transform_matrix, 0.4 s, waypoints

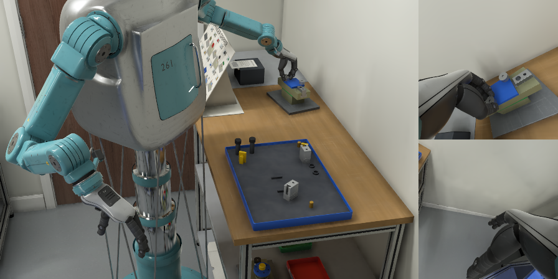R 286 -482 1093, 0 0 -100, 100 0 0, 96, tips 15 -12 123, 21 106 124, 4 106 125. L 145 738 957, -1 0 -100, -44 -90 1, 15, tips 18 -33 124, 23 -62 124, 6 -64 125. Base. Camera 910 -1150 1888, -44 73 -52, 86 51 -1
right matrix: 0.000 1.000 0.001 0.286 1.000 0.000 0.001 -0.482 0.001 0.001 -1.000 1.093; gripper: 0.096; thumb: 0.015 -0.012 0.123; index: 0.021 0.106 0.124; middle: 0.004 0.106 0.125
left matrix: 0.897 -0.442 -0.010 0.145 -0.442 -0.897 -0.003 0.738 -0.007 0.007 -1.000 0.957; gripper: 0.015; thumb: 0.018 -0.033 0.124; index: 0.023 -0.062 0.124; middle: 0.006 -0.064 0.125
base: 0.000 0.000 0.000

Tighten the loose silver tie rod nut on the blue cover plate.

right matrix: 0.000 1.000 0.000 0.287 1.000 0.000 0.000 -0.482 0.000 0.000 -1.000 1.093
left matrix: 0.632 -0.775 -0.010 0.143 -0.775 -0.632 -0.006 0.740 -0.001 0.012 -1.000 0.958; gripper: 0.001; thumb: 0.016 -0.054 0.116; index: 0.022 -0.053 0.121; middle: 0.006 -0.052 0.120
